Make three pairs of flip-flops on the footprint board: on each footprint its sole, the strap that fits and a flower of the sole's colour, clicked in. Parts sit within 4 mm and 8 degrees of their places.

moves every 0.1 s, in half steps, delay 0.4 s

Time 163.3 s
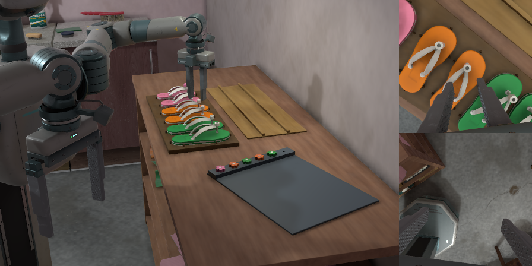C523 R440632468500600500451500413128e368580426 L493667728500600501586501448041e411611740

L518498355497516500500
L521498355497516500500
L519498357499516501500
L521498355500516500500
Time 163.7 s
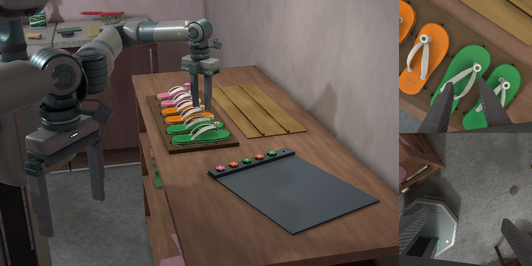C523 R440632468500600500451500413128e368580426 L497667704500600501580500440041e423610740

L519498357499516499500
L519500357497516500500
L519498357497518500500
L519500357499518501500
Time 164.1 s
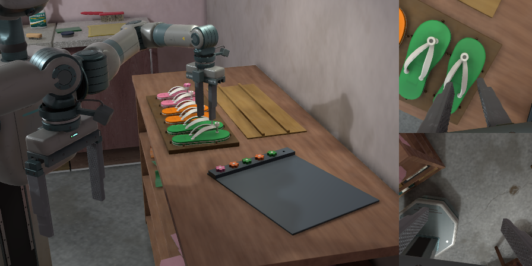C523 R440632468500600500451500413128e368579426 L502667676500600500573500432041e443610737

L518506358500516500500
L518514364499516499500
L515526382499512499500
L511538404497508500500
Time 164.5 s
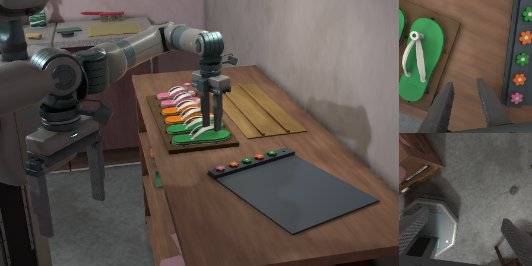C523 R440632468500600500451500413128e368579426 L506667652500600500567500425041e468610727

L505546439e548512452
L502546469
L501530489499502499500
hold
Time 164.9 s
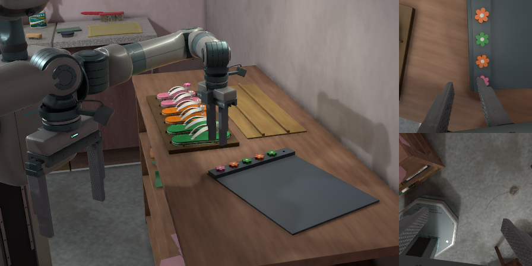C523 R441632467500600500451500413128e368579426 L510669629500600501559501419041e491612711

L497504500
hold
hold
hold
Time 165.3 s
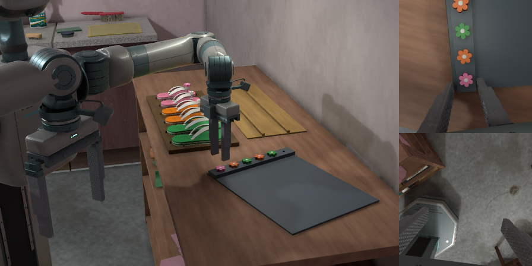C523 R440632468500600500451500413128e368580426 L511677621500600500558500419041e497614705

L499510501
L499524501500502500500
L497536500
L497540500
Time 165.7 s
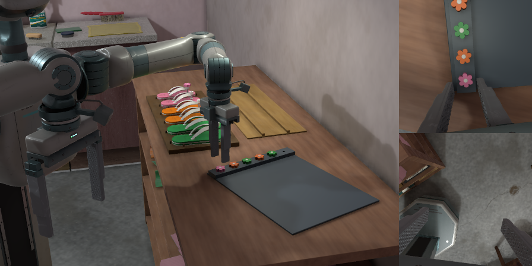C523 R440632468500600500451500413128e368580426 L510678621500600500557500418041e497614705

L497536500
L497528500
L499516501
hold
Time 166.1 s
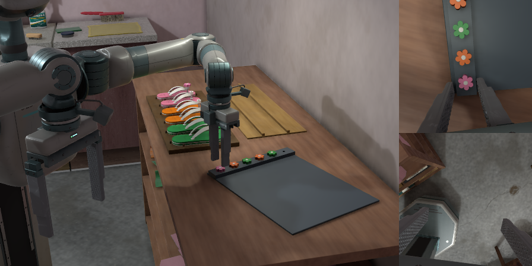C523 R440632468500600500451500413128e368580426 L510682621500600500557500418041e497615705

L500500500
L499500499500500500460
hold
hold
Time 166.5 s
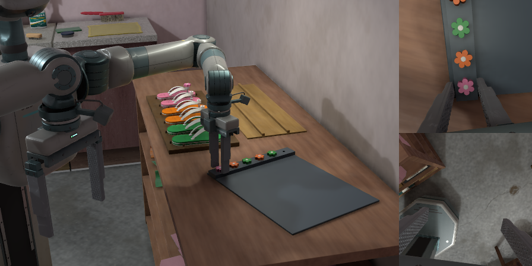C523 R440632468500600500451500413128e368580426 L510687621500600500557500418041e497617705

L499498501
hold
hold
hold
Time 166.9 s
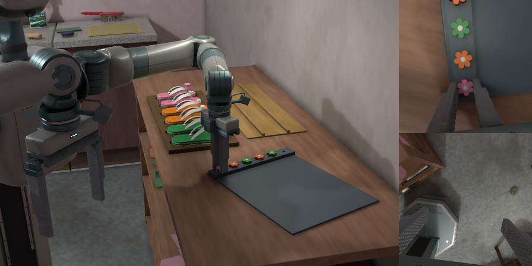C523 R440632468500600500451500413128e368580426 L510687621500600500557500418026e497617705

L497474500
L497446503
L496414517499498499500
L492398536500494500500
L489402569500490500500
L485418597500486500500
L482448621501484501500
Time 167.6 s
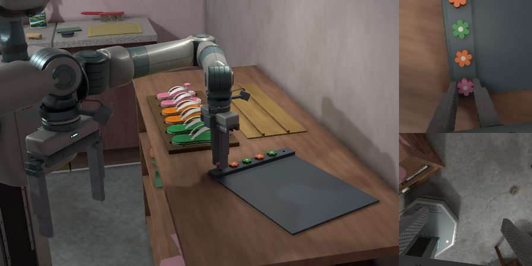C523 R440632468500600500451500413128e368580426 L511682621500600500557500418026e497616705

L478470635501482501500
L477488639501482501500
L478494640501482499500e364498582
L478498640501482499500e360500569
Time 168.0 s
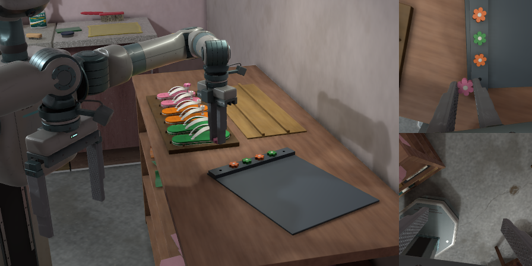C523 R440632467500600500451500413128e368580426 L509666633500600499562499421026e489612713

L478498640501482499500e362506559
L476500642501482501500e364502549
L476498642503482500500e373506538
L478498643503482500500
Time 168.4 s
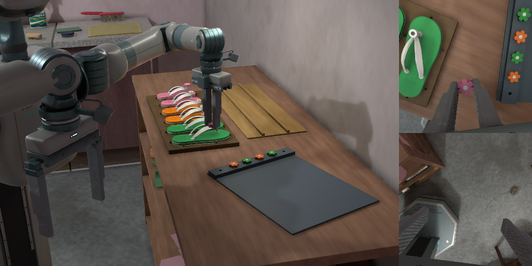C523 R440632468500600500451500413128e368580426 L506664653500600499568500427026e467610728

L478498643501482499500
L476500642500482500500e392488514
L476500642501482499500e402474507
L478498640503482500500
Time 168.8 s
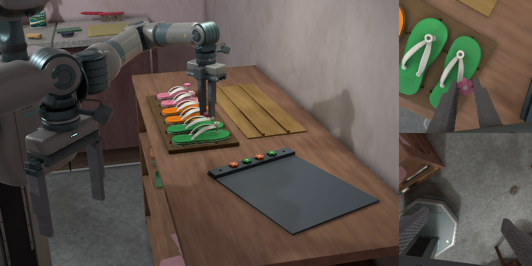C523 R440632468500600500451500413128e368580426 L502664677500600499576500435026e443611737

L479496642503482500500
L479496642501482499500
L476498642501482499500e445498498
L476500642501482499500e460502498
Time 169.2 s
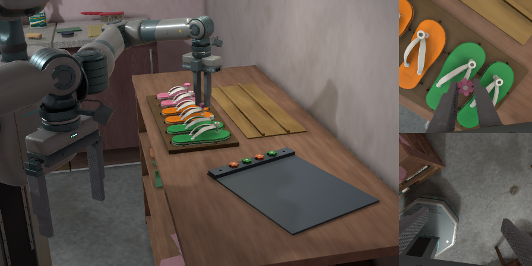C523 R440632468500600500451500413128e368580426 L498664704500600499583500444026e423610740

L476500642503482500500e472504498
L478500640503482500500e483500499
L478498640503482500500e492498500
L477498639503484500500e500496500
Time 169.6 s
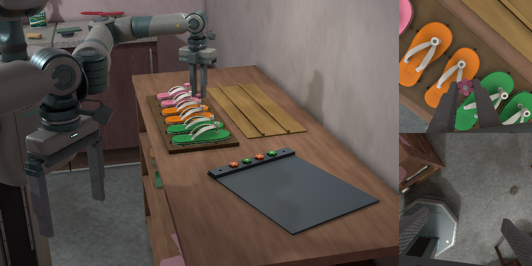C523 R440632468500600500451500413128e368580426 L494664728500600499588499453026e412607740

L478498635503484500500e508498500
L480498622503486500500
L484498605503488500500
L488498583
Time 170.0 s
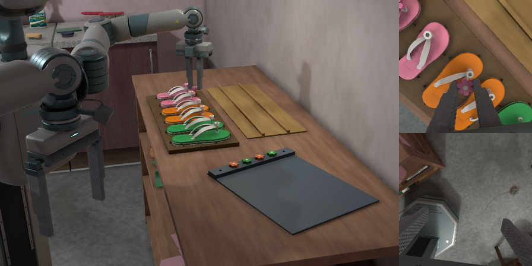C523 R440632468500600500451500413128e368579426 L491664752500600499593500463026e408607739

L491498562501496499500
L495498537
hold
hold
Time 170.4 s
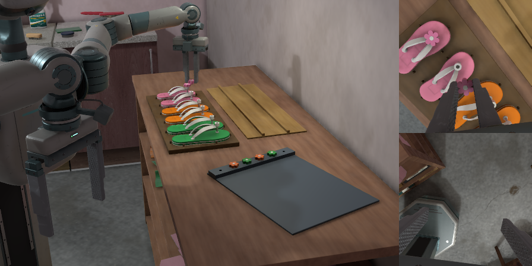C523 R440632468500600500451500413128e368579426 L487665772500600499595500470026e409607740

hold
hold
L497510494
L498522491
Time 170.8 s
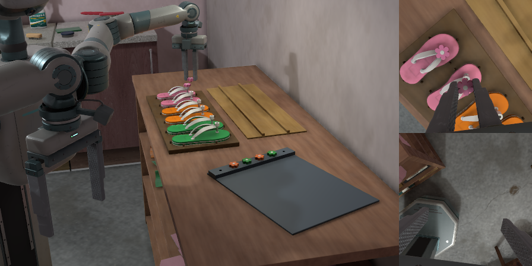C523 R440632468500600500451500413128e368580426 L486665779500600499596500471026e412606740

L498534491
L499538496500502500500e497518500
L497536497e501520501
L497532500e497522500
L497526500
